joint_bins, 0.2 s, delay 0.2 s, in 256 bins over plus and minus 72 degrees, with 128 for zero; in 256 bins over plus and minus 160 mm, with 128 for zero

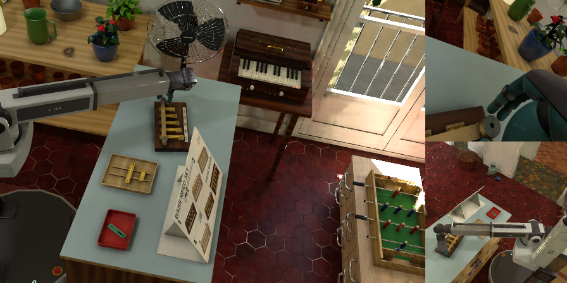R joints -22 85 284 34 -98 -111, 677 344 70, 1 1 -100, -68 73 0, 33, tips 15 24 122, 24 71 123, 6 71 123, -9 32 78, -18 32 70. Torso joints 692. Base. Camera 529 -1177 1584, 17 63 -75, 98 -10 14

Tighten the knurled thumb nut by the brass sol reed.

128 128 129 128 128 129 58 128 131 128 128 123 128 128 124 128 128 128 128 128 128 128 128 128 128 128
